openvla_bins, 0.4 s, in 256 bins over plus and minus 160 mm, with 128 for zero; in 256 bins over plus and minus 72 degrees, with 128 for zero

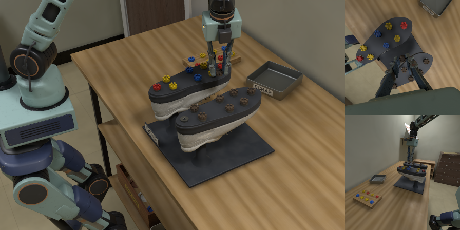R 134 -136 1428, 3 68 73, 99 -13 8, 22. Base. Camera 1044, -6 -79 -62

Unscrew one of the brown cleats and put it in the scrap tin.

174 88 177 137 143 141 0 128 128 128
